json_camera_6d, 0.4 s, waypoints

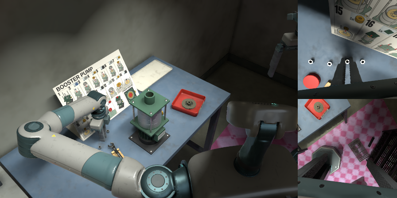R 547 -108 1080, 0 72 70, 99 -10 10, 128. L -225 191 1351, 0 72 70, 19 -68 70, 12. Base. Camera 1088, 0 -72 -69
{"right": {"position": [0.547, -0.108, 1.080], "rotation": [-0.141, -0.689, 0.711, 0.990, -0.098, 0.102], "gripper": 0.128}, "left": {"position": [-0.225, 0.191, 1.351], "rotation": [-0.982, -0.130, 0.139, 0.190, -0.684, 0.705], "gripper": 0.012}, "base": [0.000, 0.000, 0.000]}

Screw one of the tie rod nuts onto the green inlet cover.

{"right": {"position": [0.547, -0.108, 1.079], "rotation": [-0.141, -0.689, 0.711, 0.990, -0.098, 0.102], "gripper": 0.128}, "left": {"position": [-0.219, 0.159, 1.325], "rotation": [-0.984, -0.120, 0.130, 0.177, -0.685, 0.707], "gripper": 0.000}, "base": [0.000, 0.000, 0.000]}
